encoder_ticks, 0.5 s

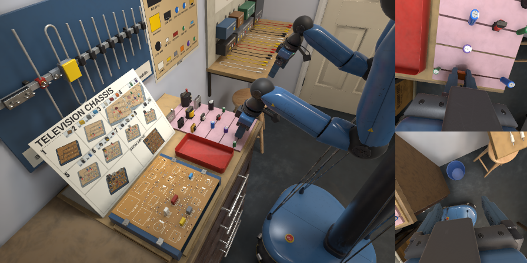R joints -10 -3 122 -3 -102 9, 456 -159 117, 30 0 -96, 0 -100 0, 94. L joints 1 -14 119 -2 -90 10, 399 233 42, 25 5 -97, 21 -98 0, 19. Torso joints 811. Base. Camera 64 842 707, 49 -53 -69, -76 -64 -4
1931,2014,3431,2014,892,2150,94,2063,1885,3401,2020,1025,2165,19,811,0,0,2048

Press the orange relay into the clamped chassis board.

1931,2014,3431,2014,891,2151,94,2182,1899,3489,2050,924,2050,0,811,0,0,2048
